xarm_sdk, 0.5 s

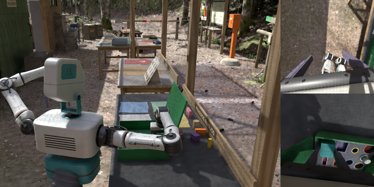R 341 -434 77, 24 8 -97, -29 96 0, 53. L 380 270 258, 0 0 -100, 50 -87 0, 128. Base. Camera -1057 -645 903, 92 22 -33, 24 -97 1
right.set_servo_cartesian([341.4, -434.4, 76.9, 179.8, 14.7, -163.2])
right.set_gripper_position(354)
left.set_servo_cartesian([379.7, 270.3, 258.4, -179.9, -0.2, 29.8])
left.set_gripper_position(850)
base.move(0.0, 0.0, 0.0)

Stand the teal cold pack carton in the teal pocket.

right.set_servo_cartesian([341.5, -434.6, 65.4, 179.9, 14.7, -163.2])
right.set_gripper_position(337)
left.set_servo_cartesian([379.6, 270.4, 258.3, -179.9, -0.2, 29.8])
